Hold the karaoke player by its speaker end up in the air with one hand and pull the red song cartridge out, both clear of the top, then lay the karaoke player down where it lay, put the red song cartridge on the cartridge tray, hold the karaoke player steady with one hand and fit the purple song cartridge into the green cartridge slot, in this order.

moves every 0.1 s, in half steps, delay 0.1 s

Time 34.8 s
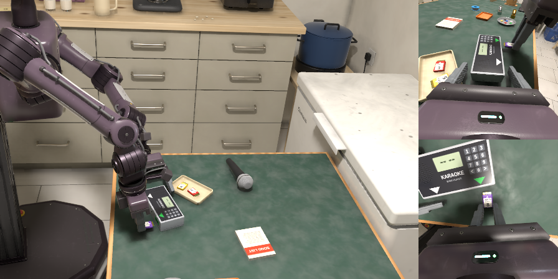C532 R474721485512599505539500408021e407602482 L481720516541541418410500455094e423690644

hold
hold
R499498502
L497498500500500500460
L497498500500500500460
L499498502500500500460
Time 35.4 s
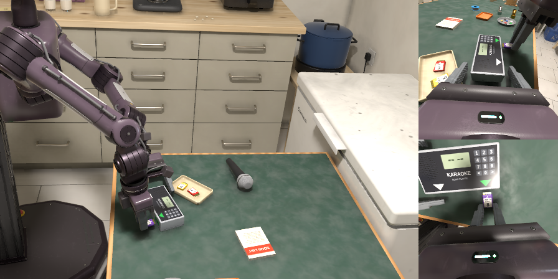C532 R475720486512599506545500411021e408602483 L481720516541541418411500455094e423690644

hold
L499498502500500500460
L497498500500500500460
L497498500500500500490
L497498500500500500490
L497498500500500500490
hold
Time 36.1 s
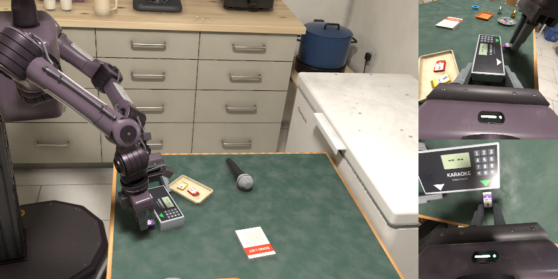C532 R475720486512599506545500411021e408602483 L481720516541541418411500455070e423690643

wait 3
R502498504500498500500
R506498505
R509498505
R508498506
R509498508
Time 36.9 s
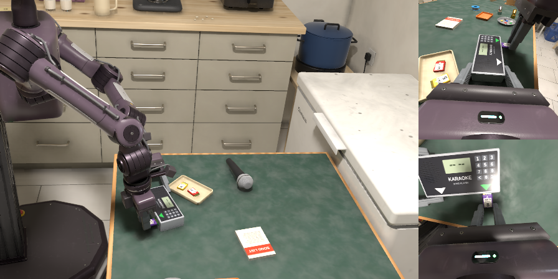C532 R477720487512599506546500411021e409603482 L481720516541541418411500455070e423690643

R511498506 L496498499500502500500
R512498507500498500500 L493498499500504500500
R515498510 L490498497500506500500
R515498510 L484498492500510500500
R512498507500498500500 L482498490500512500500
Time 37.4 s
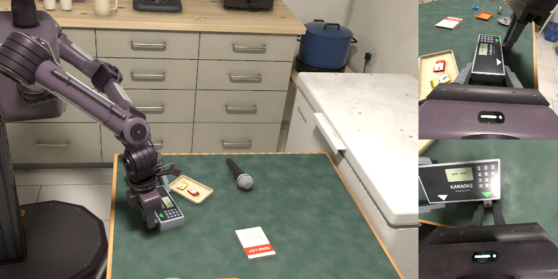C532 R480720488511599506546500411021e412604482 L481720516541541418410500456070e423690643

R512498507500496497500 L477498487500514500500
R515498510 L473498483500516500500
R517498511 L471498482500518500500
R516498513 L468498479500520500500
R514498511503496497500 L473498483500520500500
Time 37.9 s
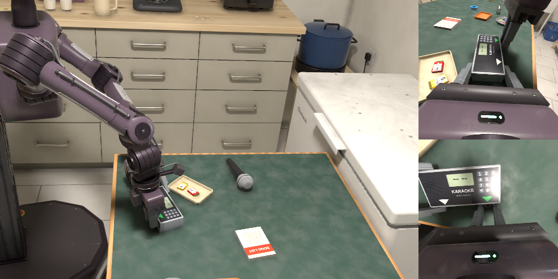C532 R481720489510599504547499412021e414604482 L481720515540541418410500456070e424690643

R516498513 L471498482
R517498514
L473498483
R510498513505500494500 L480498489500514500500
R504498511505502494500 L490498497500508500500e498502496
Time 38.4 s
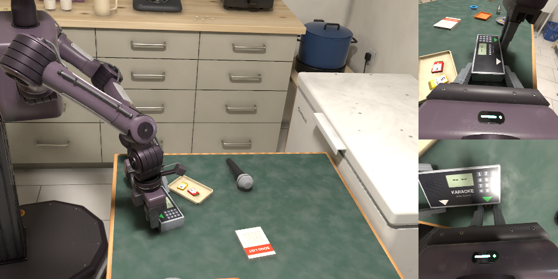C532 R482720489509600504547499412021e414605482 L481720515540541418410501456071e424690643

R499498507 L497498503499502502500
R495498503503502497500 L503498505499498502500
R493498502 L505498507500496500500
hold
hold
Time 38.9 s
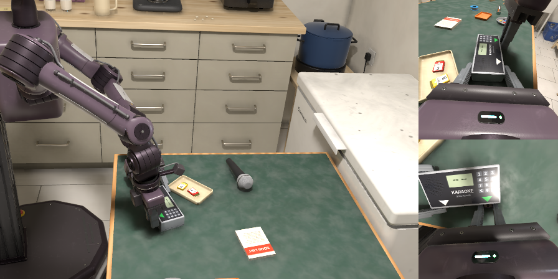C532 R482720489511599506546500411021e413605482 L481720516540541418410500456070e423691644

hold
R494496501 L503498503500498500524
L502498501
R496498502
R496498502 L499496504
L493478515
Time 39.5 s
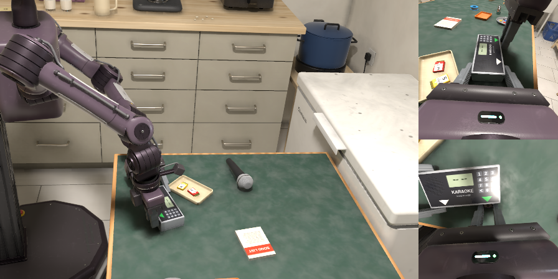C532 R482720489511599506546500411021e413605482 L481720516540541418410500456083e423691644

L484456529
R501496496500502497500 L479436545
R505496491500504497500 L476426552
R511496483500508500500 L471422554
R517498475500512500500 L471428551
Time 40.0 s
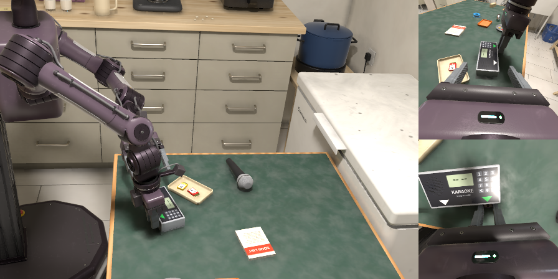C532 R483720487511599505543500410021e413605481 L476703528541541418411500455094e424688657

R524498468501514498500 L482456532
R529496461501516498500 L494484511
R531496458500518500500
R533496460498518499500
R532496461500516497500
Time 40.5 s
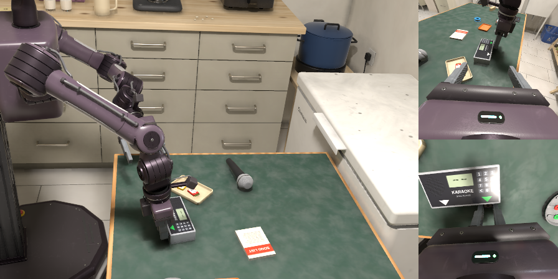C532 R492720476512599504528500404021e418610480 L474698532541541418410500455094e425687660

R529496461500516497500
R526496467498514499500
R521496474498512499500
R514496483501508498500
R508496491501506498500
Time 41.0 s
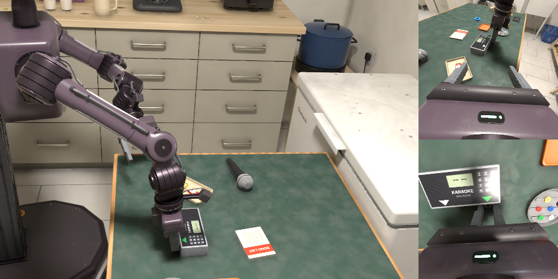C532 R499720468513599502517500401021e423614479 L474698532541541418410500455094e425687660

R501496496
R498496499
hold
hold
R499498502500500500519
hold
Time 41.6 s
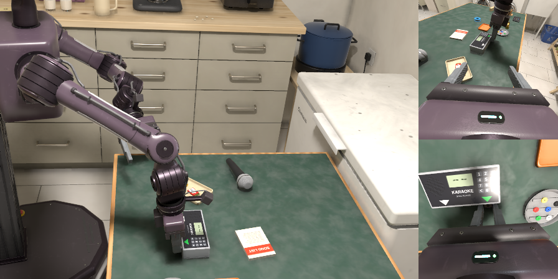C532 R499720467513599502515500401021e424614479 L474698532541541418410500455094e425687660

hold
R496496502
hold
hold
R494494501
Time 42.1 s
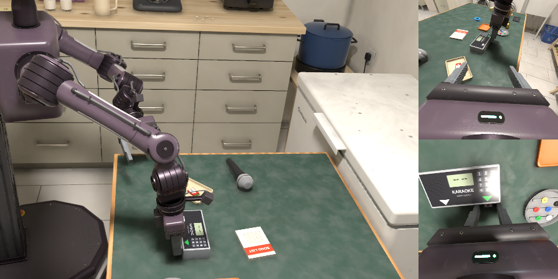C532 R499720467513599502515500401040e423614479 L474698532541541418410500455094e425687660

R483470499501500493500
R467442496501500486500
R463428495503500474500
R467428496505500468500
R471428497506500467500
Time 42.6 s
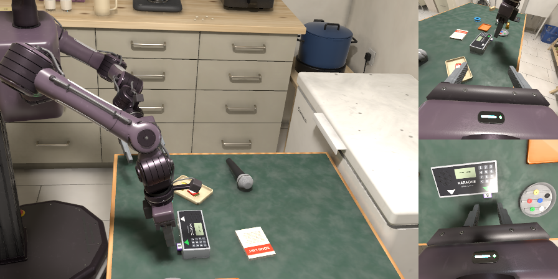C532 R493708466527596504515500401040e403606479 L474697532541541418410500456094e425687661

R474434497505500468500
R483460499502500481500
R493486502
hold
hold
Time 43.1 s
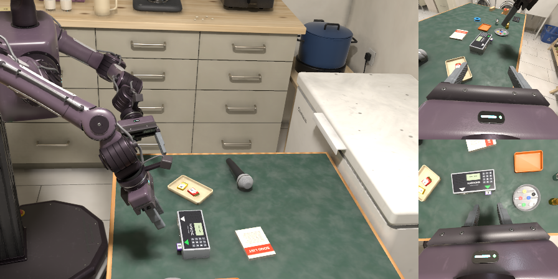C532 R489697466544590506515500401040e390604481 L474698532541541418410500455094e425687660

hold
hold
hold
hold
hold
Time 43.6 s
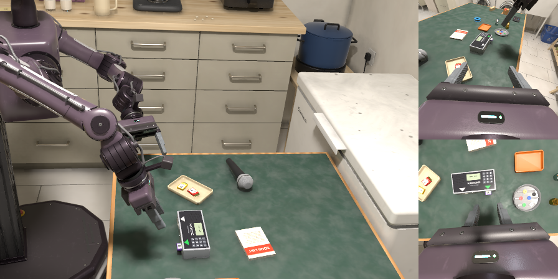C532 R489697466544590506515500401040e390603481 L474698532541541418410500455094e425687660

hold
hold
hold
hold
hold
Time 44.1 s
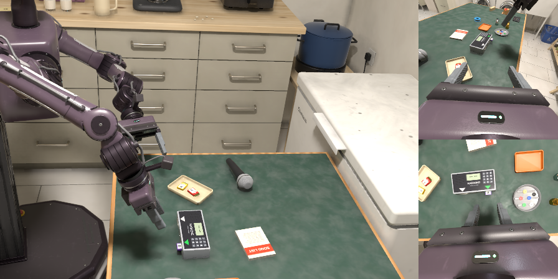C532 R489697466543590506515500401040e390603481 L474698532541541418410500455094e425687660

hold
hold
hold
hold
hold
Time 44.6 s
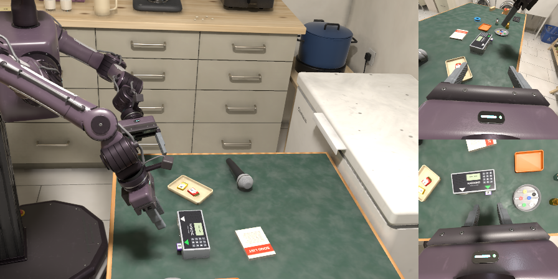C532 R489697466543590506515500401040e390603481 L474698532541541418410500455094e425687660

done
